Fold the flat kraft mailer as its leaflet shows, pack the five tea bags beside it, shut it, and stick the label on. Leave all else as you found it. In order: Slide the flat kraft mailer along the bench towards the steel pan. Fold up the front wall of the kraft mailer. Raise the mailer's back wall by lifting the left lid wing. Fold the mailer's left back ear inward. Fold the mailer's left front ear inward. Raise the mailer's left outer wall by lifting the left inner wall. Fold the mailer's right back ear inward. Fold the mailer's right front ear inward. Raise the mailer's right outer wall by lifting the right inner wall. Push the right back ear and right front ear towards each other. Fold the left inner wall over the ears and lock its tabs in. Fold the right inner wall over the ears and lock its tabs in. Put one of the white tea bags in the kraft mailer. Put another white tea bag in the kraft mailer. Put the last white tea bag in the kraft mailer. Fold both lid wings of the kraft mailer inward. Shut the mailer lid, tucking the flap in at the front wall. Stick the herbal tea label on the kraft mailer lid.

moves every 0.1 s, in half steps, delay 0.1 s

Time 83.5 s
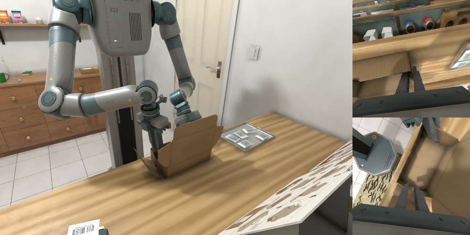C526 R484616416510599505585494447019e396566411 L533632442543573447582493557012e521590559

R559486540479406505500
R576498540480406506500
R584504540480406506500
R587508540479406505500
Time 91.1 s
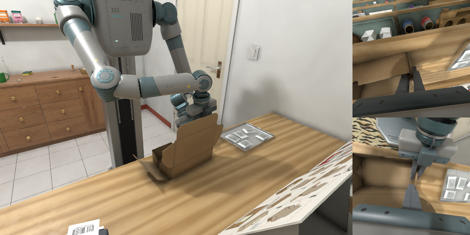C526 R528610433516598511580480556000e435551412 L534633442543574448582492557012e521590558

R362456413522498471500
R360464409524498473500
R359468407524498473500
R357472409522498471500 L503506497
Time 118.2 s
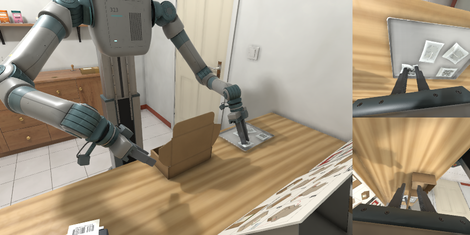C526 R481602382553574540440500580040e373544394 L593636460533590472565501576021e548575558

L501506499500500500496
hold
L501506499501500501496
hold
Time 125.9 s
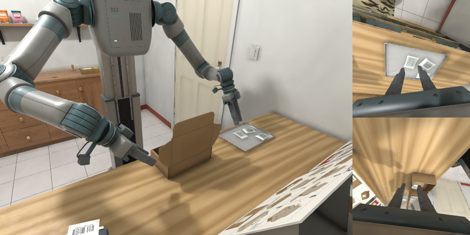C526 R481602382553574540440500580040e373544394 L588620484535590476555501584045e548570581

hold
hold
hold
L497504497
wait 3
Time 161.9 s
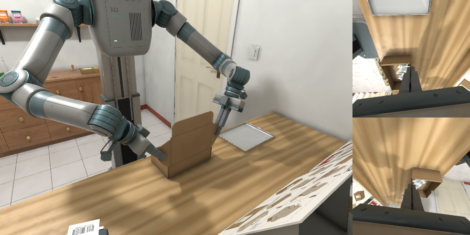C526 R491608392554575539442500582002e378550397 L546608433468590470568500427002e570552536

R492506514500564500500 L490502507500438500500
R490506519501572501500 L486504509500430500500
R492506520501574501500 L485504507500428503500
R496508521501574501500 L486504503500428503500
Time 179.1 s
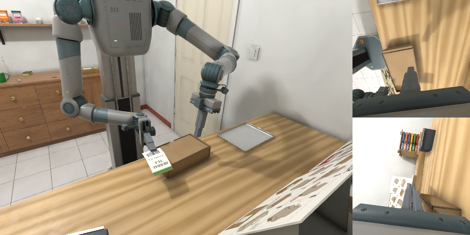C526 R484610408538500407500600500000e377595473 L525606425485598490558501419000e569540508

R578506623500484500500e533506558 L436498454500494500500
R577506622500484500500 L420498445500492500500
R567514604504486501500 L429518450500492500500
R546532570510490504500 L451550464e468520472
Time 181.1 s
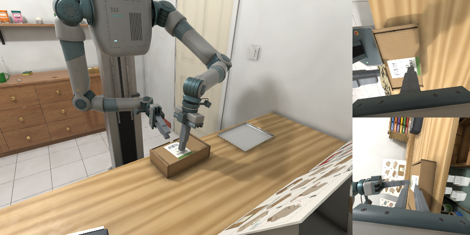C526 R490613440547521414490598519020e375596493 L507619421485598489562500422000e558548501

R403438476e395484490 L486532514
R402436469e394480489 L496532501
R418448473e411480491
R446468481 L500514497
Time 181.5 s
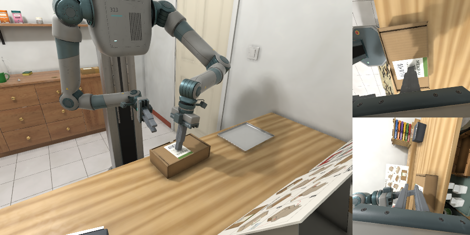C526 R475603437547521414490598519020e360593490 L505622423485598489562500422000e558550502

R474486489499502499500 L497504500
L496486504
R501502496 L483478520
L467480540
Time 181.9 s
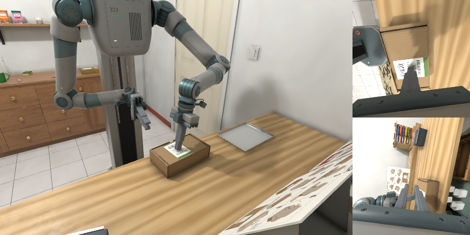C526 R471600435546521414491598519020e357593489 L504620424486598489562500422000e558550502

L460498547
L471522536
L487532516
L497532503
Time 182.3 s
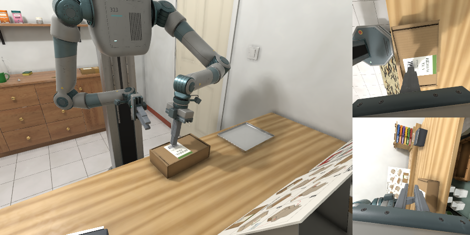C526 R471600436546520414491598518020e357593490 L499621431486598489562500422000e558552506

L500522497
hold
hold
hold
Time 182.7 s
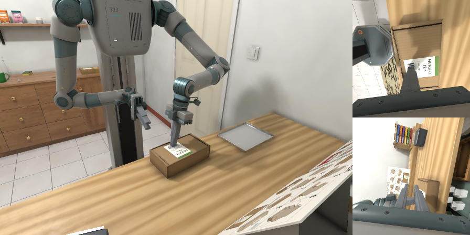C526 R471600436546520414491598518020e357593489 L499622431486598489562500422000e558553506

L501474499
L503436506500500500530
L513408527
L523406553
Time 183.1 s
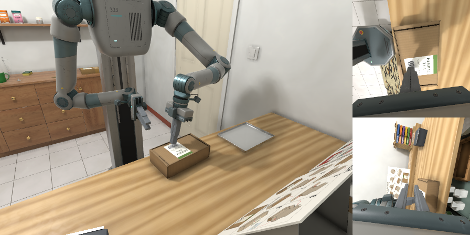C526 R472600435546521414491598518020e357593489 L500615432486598489562500422030e560550506

L534418580
L539428591
L541436598
L541442596e558456581
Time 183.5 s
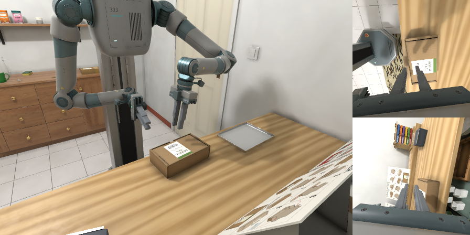C526 R472600436546520414491598518020e357593490 L505602445486598488563499422030e570544516

L529460567
L516478538
hold
hold
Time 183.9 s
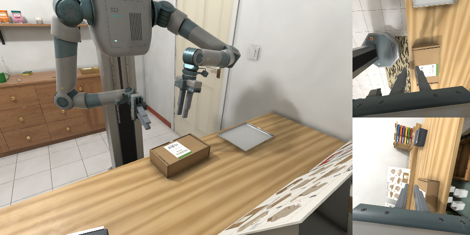C526 R472600436546520414491598518020e357593490 L509596455486598488563500422030e575540524

hold
hold
hold
hold
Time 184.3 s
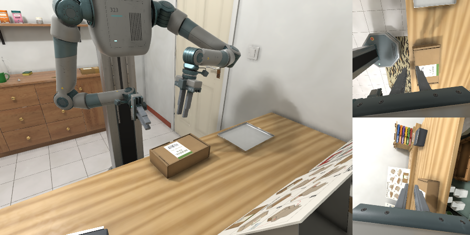C526 R472600436546521414491598518020e357593489 L509596455486598489562500422030e575540524

hold
L501504496
hold
hold
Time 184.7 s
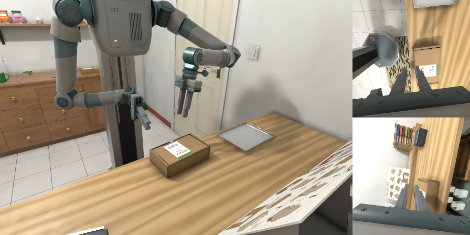C526 R472600436546521414491598518020e357593490 L509596454486598489562500422030e575540524

hold
hold
hold
hold
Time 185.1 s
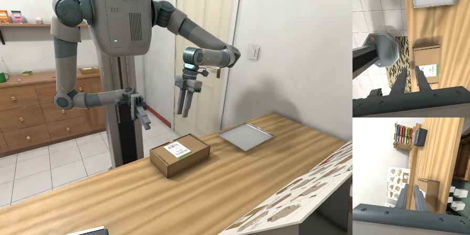C526 R472600436546521414491598518020e357593490 L509596454486598489562500422030e575540524

done
